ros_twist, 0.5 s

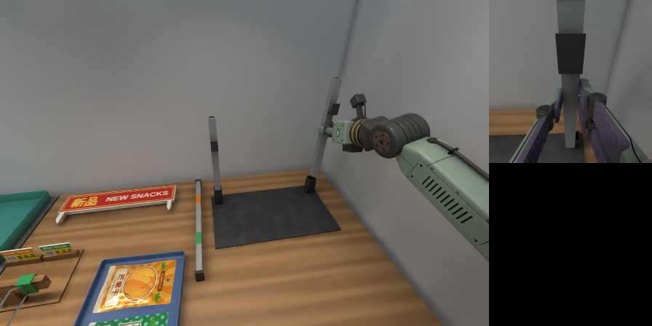R 870 -135 1072, 88 30 -37, 31 -95 -5, 19. Base. Head 9 33. Camera 245 13 1349, 83 12 -55, 15 -99 0

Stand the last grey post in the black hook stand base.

twist: {linear: {x: 0.040, y: 0.008, z: -0.034}, angular: {x: -0.05, y: -0.07, z: 0.03}}
gripper: {position: 0.010}
cmd_vel: {linear: {x: 0.000, y: 0.000}, angular: {z: 0.000}}
head: {pan: 0.00, tilt: 0.00}
